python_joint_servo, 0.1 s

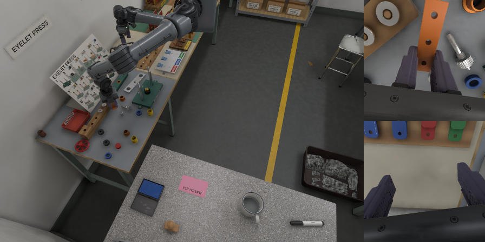R joints 18 -7 -7 92 -12 -111 21, 516 -138 935, 0 0 -100, 0 100 0, 94. L joints 85 52 -122 85 -53 0 -116, 475 392 863, 0 0 -100, -87 -50 0, 23. Torso joints 512. Base. Camera -76 1171 1919, 10 -55 -83, -99 -12 -4
right.servo_j([0.318, -0.123, -0.122, 1.599, -0.217, -1.938, 0.358])
right.gripper.move(0.094)
left.servo_j([1.479, 0.903, -2.131, 1.484, -0.931, -0.006, -2.025])
left.gripper.move(0.023)
torso.move(0.512)
base.move(0.000, 0.000, 0.000)

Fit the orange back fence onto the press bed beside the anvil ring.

left.servo_j([1.534, 0.931, -2.123, 1.589, -0.985, -0.032, -2.026])
left.gripper.move(0.015)
